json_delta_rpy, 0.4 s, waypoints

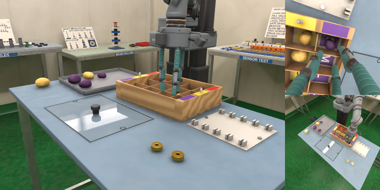R 500 453 90, 9 4 -100, 50 86 8, 45. Base. Camera 1081 1015 336, -60 -74 -32, -78 63 0

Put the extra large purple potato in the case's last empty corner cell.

{"arm": {"position": {"x": 26.4, "y": -146.7, "z": 24.7}, "rotation": {"roll": -0.6, "pitch": 1.3, "yaw": -0.3}, "grip": 0.56}, "base": {"forward": 0.0, "left": -0.1, "turn_left": 0.0}}
